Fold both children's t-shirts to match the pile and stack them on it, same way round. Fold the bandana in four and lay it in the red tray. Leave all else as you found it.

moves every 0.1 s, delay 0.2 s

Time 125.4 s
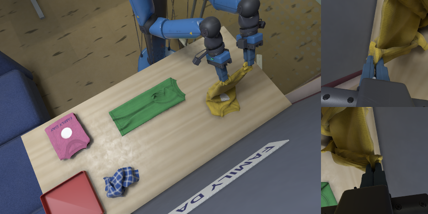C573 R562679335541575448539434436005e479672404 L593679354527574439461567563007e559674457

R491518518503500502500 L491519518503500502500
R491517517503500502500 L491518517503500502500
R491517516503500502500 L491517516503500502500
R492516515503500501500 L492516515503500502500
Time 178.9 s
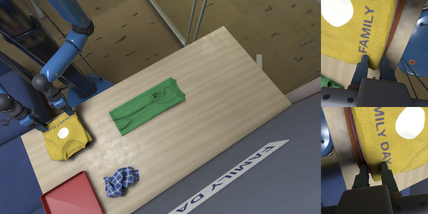C573 R340734291528591468554458427026e273663367 L371734313512594468444533576026e402673401

R497492503502500502500 L498491504503500502500
R498490502503500502500 L500490503504500502500
R499489500504500502500 L501488501504500502500
R499488498504501502500 L502488499503500502500
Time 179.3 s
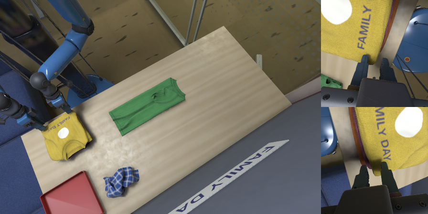C573 R339730292525592471555462426026e272662368 L370730315509596472443528577026e402673402

R500486495504501503500 L504487498503500502500
R501485493505500503500 L507486497503501502500
R501484491505500503500 L509484496503501502500
R501484489505501503500 L510483494503501501500
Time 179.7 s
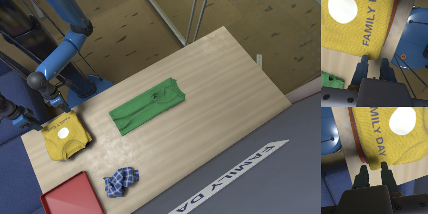C573 R339724291522595477556468423026e275664367 L371724314506597477442522579026e401674401

R502483487505501503500 L512483493503501501500
R503483486505501503500 L513483492503500502500
R503483485504501502500 L513484492503500502500
R503484485504500502500 L514484491503501501500
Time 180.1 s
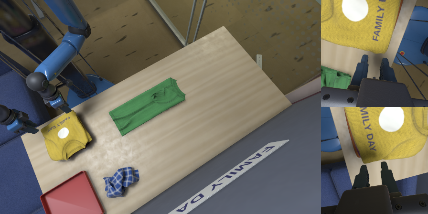C573 R340716286518597484556477421026e283668362 L376716312503598482443517581026e398674398

R504485485504500502500 L514485491
R504486485503501502500 L514485490502500501500
R503487487503501502500 L512487491502500501500
R503489489 L510490493
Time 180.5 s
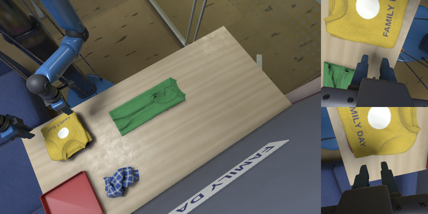C573 R341709279515598490556483419026e291672352 L382709308501599485444513582026e396674392

R502495494501500501500 L505495496501500500500
R500499498
L500500501
hold
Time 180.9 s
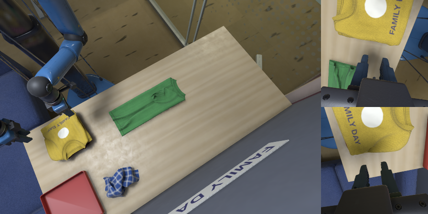C573 R342705275513599492556486418026e296674345 L385705305499599487443510582026e395675387

L500501500 B500501500
B500506500
B501515501
B502527501
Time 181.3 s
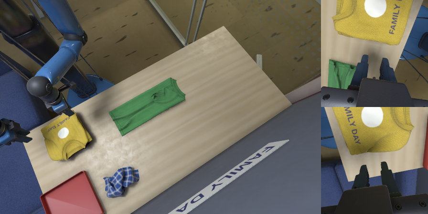C573 R342705275513599492556486418026e296674345 L386705305500599487443510582026e395675387

B503537502
B503545502
B503551502
B503554502
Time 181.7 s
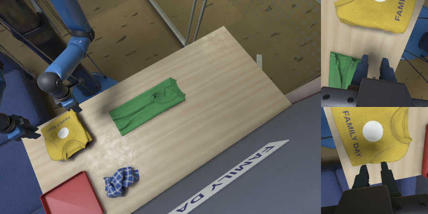C573 R354705281513599492556486419026e306674349 L397705311500599488443510582026e404675392

B503556503
B503554502
B503552502
R500501500 B503547502
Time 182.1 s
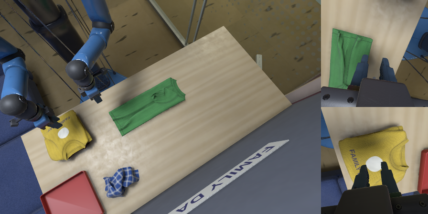C573 R377705293513599492557486419026e327674360 L420705323500599487442510581026e425675404

B503540502
B502531501
B501521501
B501511501
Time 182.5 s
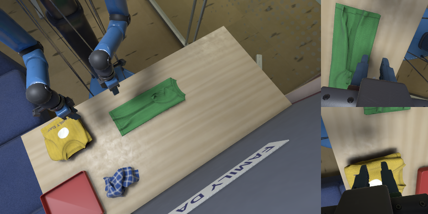C573 R396705302513599492558486419026e346674369 L438705333499599487442510581026e444675414

hold
hold
hold
hold
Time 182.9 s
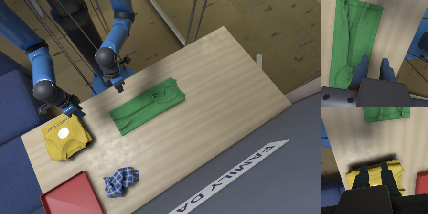C573 R399705304513599492558486419026e352674372 L442705335500599487442510581026e449675417

hold
hold
hold
hold
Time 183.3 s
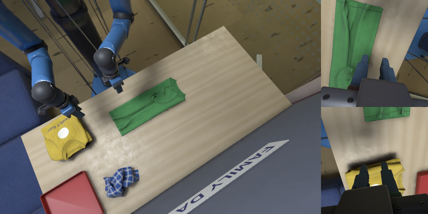C573 R399705304513599492558486419026e351674372 L441705334500599487442510581026e449675416

hold
R502503501500503500520 L501502495500503500520
R505505504500507500500 L505504490501506500500
R506506505501509499500 L506506487501507499500
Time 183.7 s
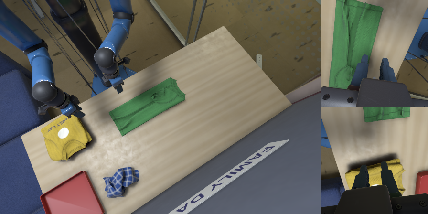C573 R399705304513599492558486419026e351674372 L441705335500599487442510581026e449675417

R507507505501510499500 L506506487501508499500
R507508505501511499500 L507506485501509500500
R507509506501512499500 L507507483502510500500
R508509506501513499500 L506508482502511499500
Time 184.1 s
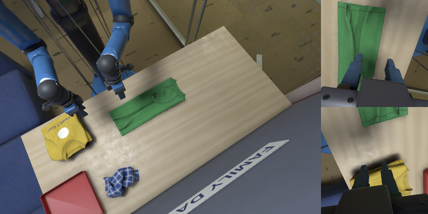C573 R402707306513599491545486412026e350674373 L444707329499599489452509587046e449674411

R509509506500513499500 L506508482501511499500
R509510506500514499500 L507509481501512499500
R510510506501515499500 L507509481501513499500
R510510506501516499500 L507510481501513499500
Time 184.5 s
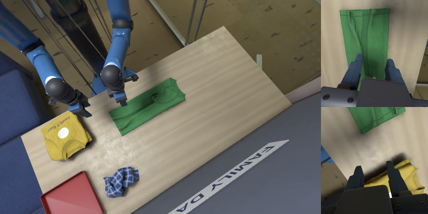C573 R405711308512599490526487404046e348673373 L447710320498600492468507594046e449673403

R510511506501517499500 L506510481502513499500
R510512507501517498500 L505511482502514499500
R510512507501517498500 L504511482502514499500
R509512507501517499500 L504511483502515499500
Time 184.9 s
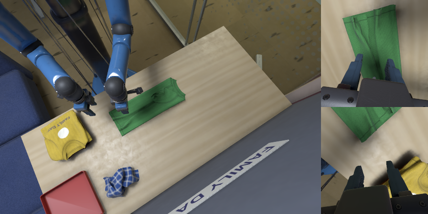C573 R410716311511599488501488401046e347673372 L450715312498600495488504599046e450671394

R509512506501518499500 L503511484501515499500
R510512506501518498500 L502512486501515499500
R509512506501518498500 L500512487502515499500
R508512505502516498500 L499512488501515499500
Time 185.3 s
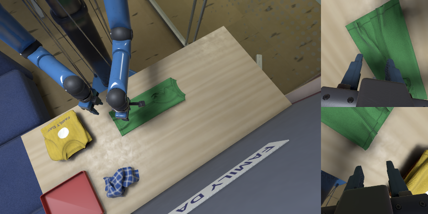C573 R414721314509599487474489404046e346673371 L451720305499600498511502599046e450669386

R509512505501514498500 L498512489500516499500
R508512505501513498500 L498512490500516500500
R508512504501513498500 L498511490500516500500
R508512503501512498500 L498512491500516500500
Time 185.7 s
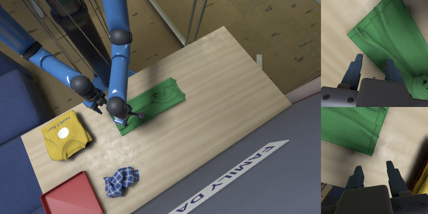C573 R418725316509599486454492412046e347674369 L451724300500600500532500595046e450666380

R508511503501511498500 L497512491499515500500
R508511503501511498500 L496512492499515500500
R507511503501511498500 L496512492500515500500
R507510502501511498500 L496511493500514500500
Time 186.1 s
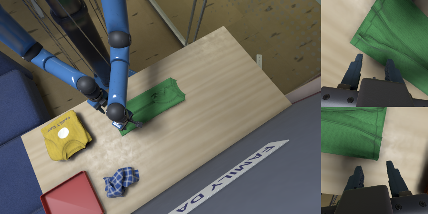C573 R422731317509599486436495423046e348674368 L450730295500600500556500583046e450664375

R506510501501510498500 L496511494500513500500
R506510501500509498500 L496510494499512500500
R506509501500509499500 L496510495499511500500
R505508501501508499500 L496509496500510500500
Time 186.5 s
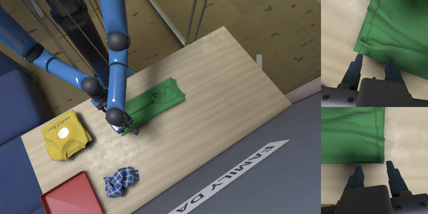C573 R425735318509599486425498434046e350674366 L448735292500600500572500569046e449661371

R504507501501507499500 L497508496500510500500
R503507501500507499500 L497507497500509500500
R503505500500506499500 L497506498500507500500
R502503500 L498504499
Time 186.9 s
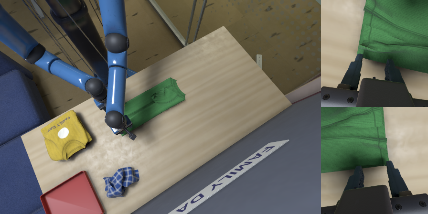C573 R427738318509599485417499444046e351674365 L446738290500600500582500557046e448659368

L499502500500501500500
hold
hold
R500504500 L500503500
R500507499 L500507499
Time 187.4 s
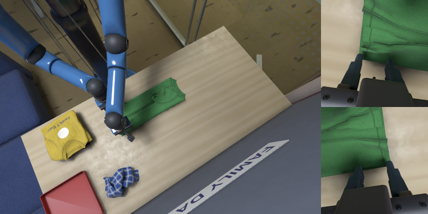C573 R427739318509598485415500447046e352674365 L446739290500600500585500553046e448658366

R501508497 L500509499
R501509497 L500510498
R501510497 L501510498
R500510497 L501510498
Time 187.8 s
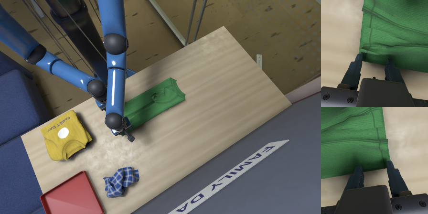C573 R428742318509598485415500447046e353674365 L445742290500600500585500553046e448657365

R500509498 L500509499
R500507499500500499497 L500507499499500501500
R501504499500500499509
R500502500500500500500 L500502500500500500500
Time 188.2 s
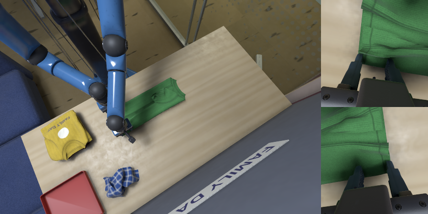C573 R428745317509598485415500447046e354674364 L446745289500600500585500553046e448655362

R500501500
hold
hold
hold
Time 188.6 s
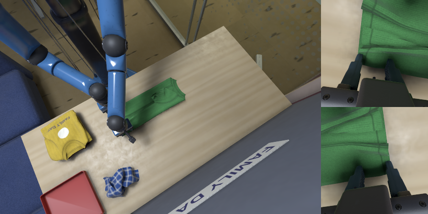C573 R428746316510598485415500447043e354674364 L446747289500600500585500553046e448654361

hold
R500501500
R500502500 L500502500
R500503500 L500503500
L500503500
R500502500
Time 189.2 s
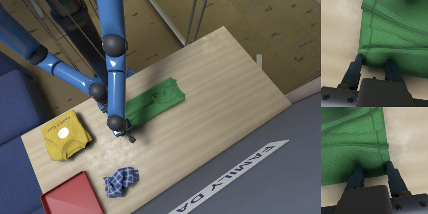C573 R428747316510598485415500447045e354674364 L446747289500600500585500553046e448654361

R500503500 L500503500
hold
hold
R500503499
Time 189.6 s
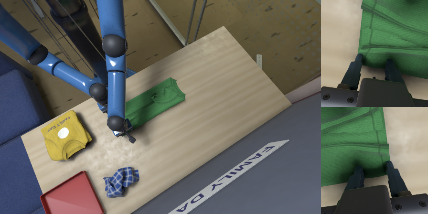C573 R428747316510598485415500447045e354674364 L446747289500600500585500553046e448653360

L500504500
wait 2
R500504499500500500494 L500503500500500500493
hold
R500503500501500500494 L500504500
hold
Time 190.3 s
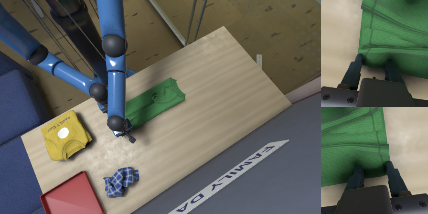C573 R428747316509598485415500447045e354674364 L446747289500600500585500553046e448653360

hold
hold
R501504499500500499495 L501504501500500500496
hold
